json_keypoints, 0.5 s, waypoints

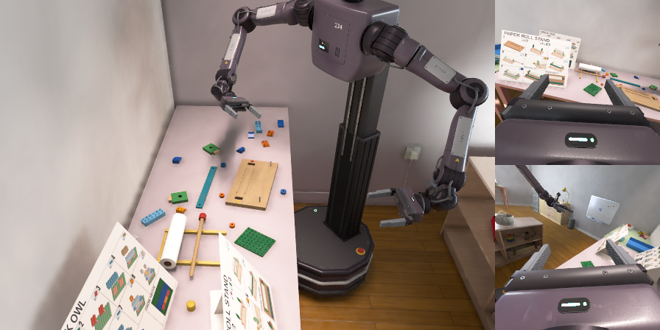R 446 -100 354, -3 100 -8, 95 5 32, 110. L 354 528 292, 89 -46 -9, -45 -89 7, 110. Base. Camera 1196 1118 1177, -42 -68 -60, -85 53 -1
{"right": {"points": [449.3, -219.6, 362.8, 384.6, -103.3, 332.8, 507.5, -96.7, 374.6]}, "left": {"points": [247.9, 583.2, 302.8, 324.8, 470.6, 296.4, 383.4, 586.3, 286.8]}, "base": [0.0, 0.0, 0.000]}

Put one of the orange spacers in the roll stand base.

{"right": {"points": [449.3, -219.7, 245.8, 384.7, -103.3, 215.9, 507.5, -96.9, 257.9]}, "left": {"points": [247.7, 582.1, 186.4, 324.6, 469.5, 180.0, 383.2, 585.2, 170.6]}}
